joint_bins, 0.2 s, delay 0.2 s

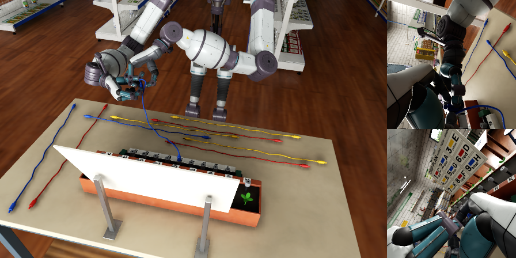R joints 32 30 -6 86 108 -67 27, 698 -191 232, -26 97 1, 95 25 -18, 0, tips 24 45 132, 29 70 135, 9 56 78. L joints 63 11 -61 103 19 -69 -16, 710 -198 244, 68 15 -72, -26 96 -5, 13, tips 24 -35 133, 26 -82 135, 8 -54 92. Torso joints 552. Base. Camera 1590 176 861, -74 -13 -66, -20 98 4

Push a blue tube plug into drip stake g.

128 128 128 128 128 128 128 0 128 128 128 128 128 128 128 128 128 128 128 128 128 128 128 128 14 128 124 128 129 132 128 128 128 128 128 128 128 128
